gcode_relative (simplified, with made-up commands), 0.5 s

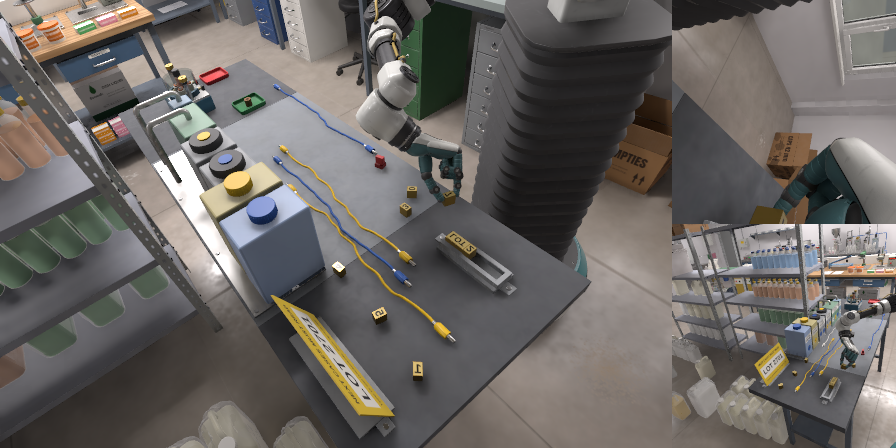R 413 -362 103, 62 23 -75, -35 94 1, 11, tips 16 27 125, 16 61 126, 7 45 63, -10 42 56, -22 42 51. Base. Camera 1008 -482 685, -66 -15 -74, -7 99 -14

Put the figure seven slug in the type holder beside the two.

G91 G1 X-0.1 Y-0.1 Z0.0 A0.0 B0.0 C0.0 S0.0
M100 (base) -35.7 -77.5 11.6
